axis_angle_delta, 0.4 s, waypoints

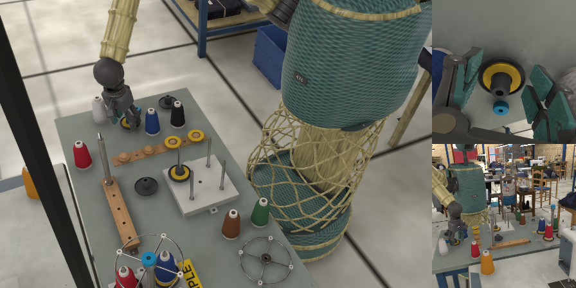R 704 -297 39, -19 -9 -98, 45 -90 0, 62. Base. Camera 1146 662 980, -47 -52 -71, -78 62 6

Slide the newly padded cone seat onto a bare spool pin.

position: 0.1 0.1 -0.1; rotation: -0.81 0.57 0.15 0.3; gripper: 2.3
base: 0.0 0.0 0.0
